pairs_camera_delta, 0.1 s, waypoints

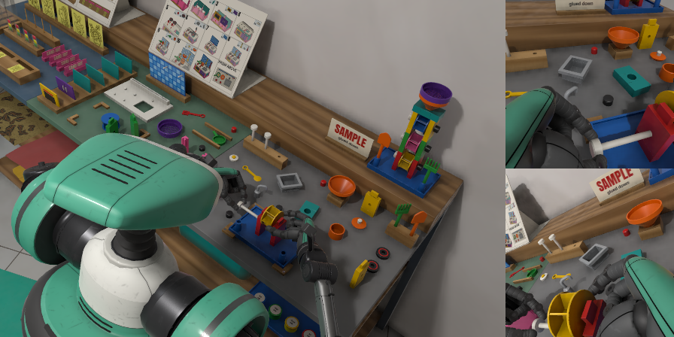R 67 139 1331, -76 -18 63, 63 -48 62, 35, tips 15 13 124, 15 82 125, 6 44 67, -10 42 60, -22 41 55. L -37 94 1407, 41 88 26, -64 48 -61, 9, tips 16 -29 124, 16 -61 126, 6 -45 62, -10 -43 56, -22 -42 51. Base. Camera 1079, 10 -73 -67

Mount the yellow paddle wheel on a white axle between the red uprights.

R: position x=-2 y=+17 z=+15 rotation rx=-0.4 ry=+0.1 rz=-0.2 grip=-14 thumb thumb_x=+0 thumb_y=+4 thumb_z=+0 index index_x=+0 index_y=-4 index_z=+1 middle middle_x=+0 middle_y=+0 middle_z=+0 ring ring_x=+0 ring_y=+0 ring_z=+0 little little_x=+0 little_y=+0 little_z=+0 | L: position x=+0 y=+0 z=+0 rotation rx=+0.1 ry=-0.2 rz=-0.8 grip=-9 thumb thumb_x=+1 thumb_y=-11 thumb_z=-3 index index_x=+1 index_y=+10 index_z=-3 middle middle_x=+0 middle_y=+0 middle_z=+1 ring ring_x=+0 ring_y=+1 ring_z=+0 little little_x=+1 little_y=+1 little_z=+1 | base forward=+0 left=+0 turn_left=+0.0
